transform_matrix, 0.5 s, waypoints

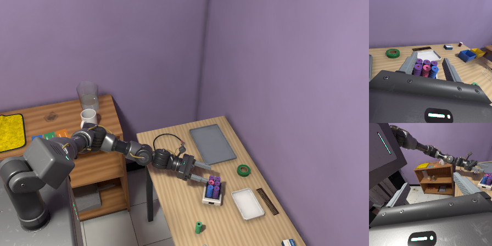R 428 -111 1139, -34 94 -8, 94 34 -2, 110. L 670 319 945, 83 -54 -15, -54 -84 1, 64. Camera 202 -546 2156, 27 68 -68, 94 -33 5
right matrix: -0.003 0.942 -0.336 0.428 0.080 0.336 0.939 -0.111 0.997 -0.024 -0.077 1.139; gripper: 0.110
left matrix: 0.129 -0.545 0.828 0.670 -0.078 -0.838 -0.539 0.319 0.989 0.006 -0.151 0.945; gripper: 0.064

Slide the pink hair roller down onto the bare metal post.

right matrix: -0.003 0.942 -0.336 0.428 0.081 0.335 0.939 -0.111 0.997 -0.024 -0.077 1.140
left matrix: 0.313 -0.548 0.776 0.629 -0.201 -0.836 -0.510 0.345 0.928 0.003 -0.372 0.973; gripper: 0.070
